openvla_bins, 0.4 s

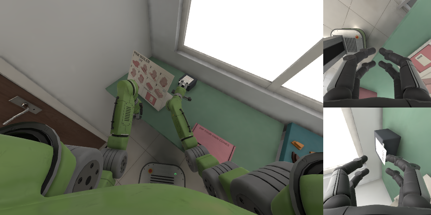R 164 -162 851, 37 -59 72, -22 69 69, 42, tips 18 -29 147, 18 28 147, -18 29 147, -18 -29 146. L -153 48 721, 0 53 85, 11 -84 53, 6, tips 18 11 146, 18 -11 146, -18 -11 146, -18 11 146. Base. Head 6 58. Camera 1560, 0 -53 -85

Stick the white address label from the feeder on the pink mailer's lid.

138 123 167 128 125 123 54 128 134 128 128 123 128 128 123 128 128 132 128 128 128 128 128 128 128 13 128 128 128 128 128 128 128 128 128 128 128 128 128 128 128 128 128
